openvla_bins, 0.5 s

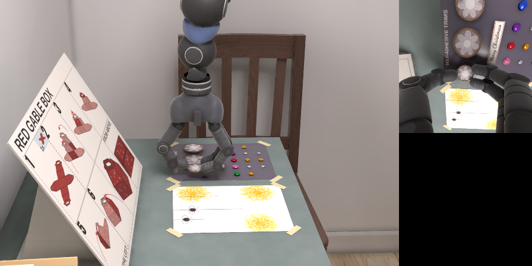R -8 75 1288, -1 91 42, 100 -1 5, 25, tips 0 -27 159, 15 21 160, -15 20 160. Base. Camera 1426, 1 -91 -42

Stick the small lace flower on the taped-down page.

172 138 80 128 127 127 17 128 128 128 128 128 128 128 128 128 128 128 128
